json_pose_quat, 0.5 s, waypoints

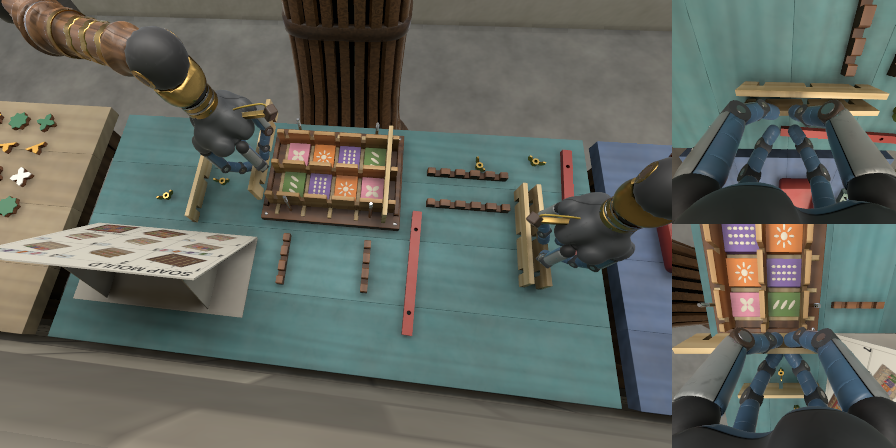R 453 -138 969, 0 23 -97, 71 -68 -17, 12, tips 0 -16 178, 15 -1 177, -2 16 177, -17 2 177. L 572 504 902, 0 0 -100, -70 -72 0, 27, tips 0 23 179, 23 0 178, 0 -23 179, -23 0 179. Base. Camera 804 115 1604, -32 -9 -94, -11 99 -6
{"right": {"position": [0.453, -0.138, 0.969], "rotation": [0.109, -0.917, -0.382, -0.045], "gripper": 0.012, "thumb": [0.000, -0.016, 0.178], "index": [0.015, -0.001, 0.177], "middle": [-0.002, 0.016, 0.177], "ring": [-0.017, 0.002, 0.177]}, "left": {"position": [0.572, 0.504, 0.902], "rotation": [0.001, 0.927, -0.375, 0.001], "gripper": 0.027, "thumb": [0.000, 0.023, 0.179], "index": [0.023, 0.000, 0.178], "middle": [0.000, -0.023, 0.179], "ring": [-0.023, 0.000, 0.179]}, "base": [0.000, 0.000, 0.000]}

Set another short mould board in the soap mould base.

{"right": {"position": [0.453, -0.111, 0.958], "rotation": [0.112, -0.916, -0.382, -0.048], "gripper": 0.000, "thumb": [-0.001, -0.008, 0.174], "index": [0.006, 0.008, 0.172], "middle": [0.006, 0.005, 0.171], "ring": [-0.006, -0.007, 0.171]}, "left": {"position": [0.572, 0.503, 0.902], "gripper": 0.026, "index": [0.023, 0.001, 0.178], "ring": [-0.024, -0.001, 0.179]}}
